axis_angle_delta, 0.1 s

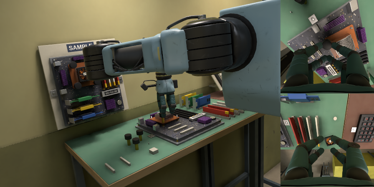R 385 -326 126, 0 0 -100, 0 -100 0, 16, tips 19 -16 131, 19 16 131, -19 16 131, -19 -17 131. L 429 46 73, 0 -1 -100, 87 -49 0, 18, tips 19 17 130, 19 -17 131, -19 -5 126, -19 5 126. Base. Camera -227 592 350, 82 -54 -22, -57 -82 -11

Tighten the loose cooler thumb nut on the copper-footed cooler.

right position: 0.0 0.0 0.0; thumb: 0.0 0.0 0.0; index: 0.0 0.1 0.0; middle: 0.0 0.0 0.0; ring: 0.0 0.1 0.0
left position: -0.8 1.0 0.2; rotation: 0.00 0.00 -1.00 41.0; gripper: 0.3; thumb: 0.0 -2.3 -1.2; index: 0.0 3.7 -2.3; middle: 0.0 2.3 -1.6; ring: 0.0 -2.3 -1.6
base: 0.0 0.0 0.0
